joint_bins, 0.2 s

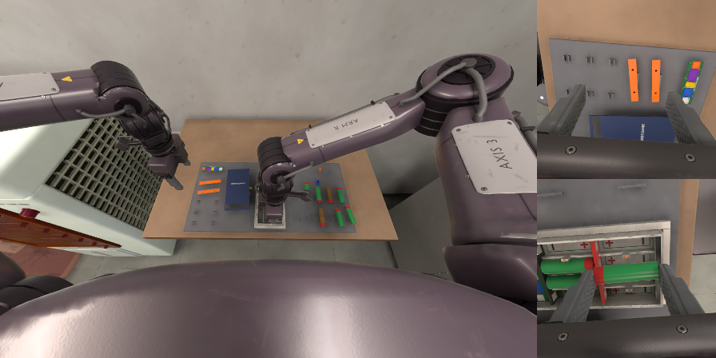R joints 98 13 -115 115 -66 -6 100, 353 -14 62, 7 0 -100, -100 1 -7, 63. L joints 122 56 -128 115 -73 12 54, 433 270 158, 0 0 -100, 100 -2 0, 80. Torso joints 810. Base. Head 0 58. Camera 125 3 627, 53 0 -85, 0 -100 0

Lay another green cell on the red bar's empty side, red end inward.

127 127 128 127 128 127 128 134 128 128 128 128 128 128 128 186 128 128 128 128 128 128
